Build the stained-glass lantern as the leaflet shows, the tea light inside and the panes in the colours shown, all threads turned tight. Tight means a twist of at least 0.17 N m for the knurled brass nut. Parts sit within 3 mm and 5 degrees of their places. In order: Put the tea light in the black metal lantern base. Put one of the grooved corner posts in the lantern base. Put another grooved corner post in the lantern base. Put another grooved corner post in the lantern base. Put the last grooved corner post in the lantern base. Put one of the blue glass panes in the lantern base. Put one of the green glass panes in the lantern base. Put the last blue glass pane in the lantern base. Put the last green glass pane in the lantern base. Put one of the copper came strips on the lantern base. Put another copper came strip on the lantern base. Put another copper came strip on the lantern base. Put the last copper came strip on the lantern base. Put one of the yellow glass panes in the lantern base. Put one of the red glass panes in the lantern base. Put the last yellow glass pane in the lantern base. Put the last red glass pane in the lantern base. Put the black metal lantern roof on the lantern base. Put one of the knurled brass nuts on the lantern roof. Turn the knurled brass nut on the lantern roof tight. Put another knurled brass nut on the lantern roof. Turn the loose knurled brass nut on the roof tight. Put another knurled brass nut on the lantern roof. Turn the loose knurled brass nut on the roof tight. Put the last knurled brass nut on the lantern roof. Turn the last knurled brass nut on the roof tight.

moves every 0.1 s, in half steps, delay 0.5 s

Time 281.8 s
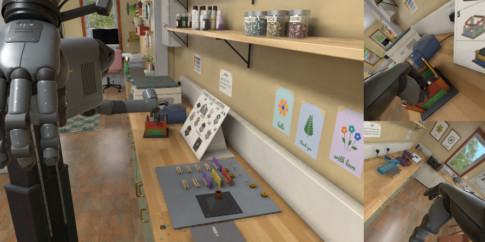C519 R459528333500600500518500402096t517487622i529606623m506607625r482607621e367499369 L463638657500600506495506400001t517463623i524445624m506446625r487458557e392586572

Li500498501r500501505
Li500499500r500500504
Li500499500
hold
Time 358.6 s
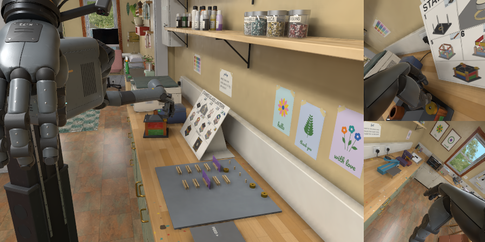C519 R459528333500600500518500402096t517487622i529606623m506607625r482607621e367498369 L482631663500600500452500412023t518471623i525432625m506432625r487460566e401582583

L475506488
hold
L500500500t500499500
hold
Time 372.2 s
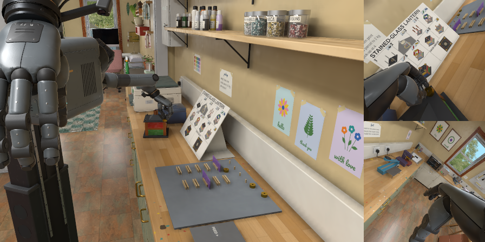C519 R459528333500600500518500402096t517487622i529606623m506607625r482607621e367499369 L476631658501600501402501519000t509459621i525440625m506447621r486457556e397562599

L493508492t500501500i500499500
L492506494496498502500t501502500i500498500m500498500
L492504496496496502500t502503501i500498500m500498500
L494502498t504509501i501495499m500494500r500501502
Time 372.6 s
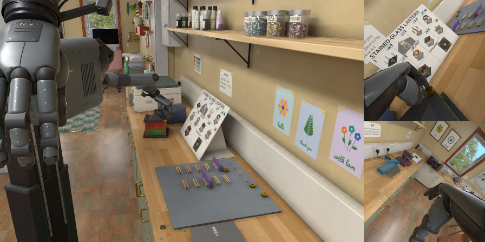C519 R459528333500600500518500402096t517487622i529606623m506607625r482607621e367499369 L476631658501600501402501518000t509459621i525440625m506447621r486457556e397562599

Lt506515502i501493499m500488501r500501505
L494502498t507517503i500495500m500490502r500501505
Lt509515503m500494502r500501505
Lt507508502r500501505
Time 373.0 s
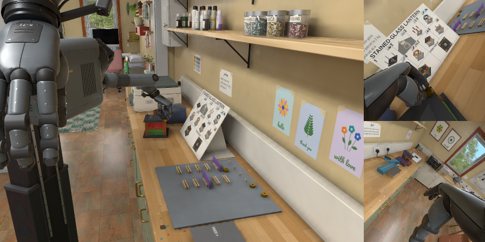C519 R459528333500600500518500402096t517487622i529606623m506607625r482607621e367499369 L476631657502600500401501516003t507460620i525437625m506444622r486457556e396562598

Lt502499501i500501500r500501505
Lt499496500
hold
L498500500
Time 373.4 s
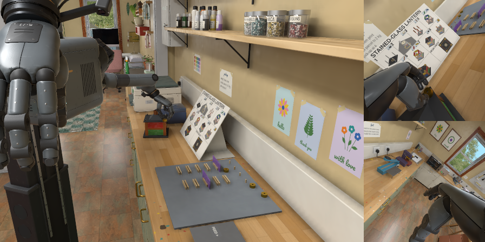C519 R459528333500600500518500402096t517487622i529606623m506607625r482607621e367499369 L475631657501600500401501515028t515477623i526431625m506433624r487459561e396562598

Lt500499500
Lt500499500
hold
hold
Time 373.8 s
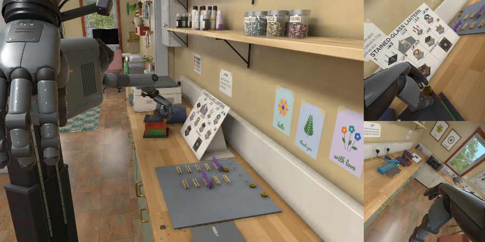C519 R459528333500600500518500402096t517487622i529606623m506607625r482607621e367499369 L475631657501600500401501515028t517476624i525432625m506432624r487460566e396562598

L500488500
L500472496t500502500i500497500m500497501
L505460478500494500500t500505500i500495500m500495501
L509456454500490502500m500495500
L519464421500484502500e448512467
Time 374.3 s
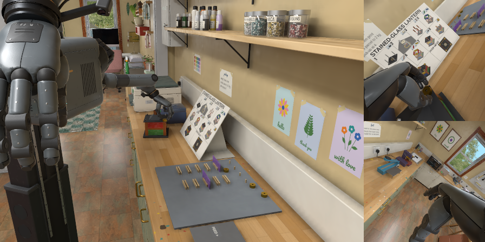C519 R459528333500600500518500402096t517487622i529606623m506607625r482607621e367499369 L474631657501600500401501515026t517475624i525432625m506432624r487460566e396562598

L531474396500478500500e456548443
L542480382500476500500e466552440
L548484379500476500500e477538452
L554492381500476500500e491538459
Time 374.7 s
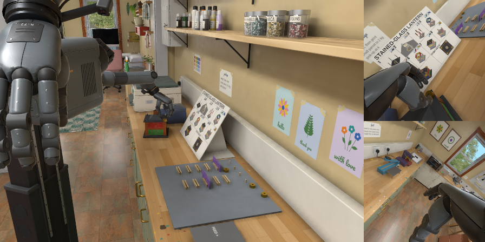C519 R459528333500600500518500402096t517487622i529606623m506607625r482607621e367499369 L476623653500600500401500511034t517479624i526428625m506428625r487460566e390559597

L560496382498476500500
L565500386498476500500
L567504388500476500500
L569510390500476500500
